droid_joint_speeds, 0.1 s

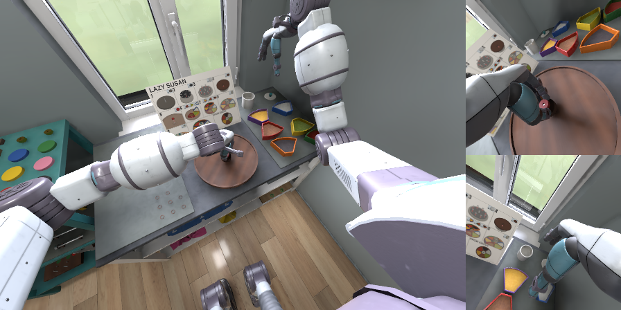R joints 68 32 -1 96 33 -99 4, 808 -437 324, -1 0 -100, 100 0 -1, 119, tips 21 -14 152, 30 130 154, 6 130 155. L joints 86 24 -86 115 30 -74 57, 584 -143 88, 1 3 -100, -82 57 1, 18, tips 22 -35 152, 34 -73 154, 9 -74 154. Torso joints 437. Base. Head -22 56. Camera 202 -25 674, 51 -20 -83, -37 -93 0

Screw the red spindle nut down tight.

[0.03, 0.00, 0.00, 0.00, 0.00, -0.02, 0.00, 0.00, 0.000, 0.000, 0.000, 0.000, 0.000, 0.000, 0.000, 0.000, 0.000, 0.44, 0.14, -0.32, -0.24, 1.14, 1.04, -1.67, 0.98, 0.000, 0.000, 0.000, 0.000, 0.000, 0.000, 0.000, 0.000, 0.000, -0.010, 0.000, 0.000, 0.00, 0.00, 0.00]
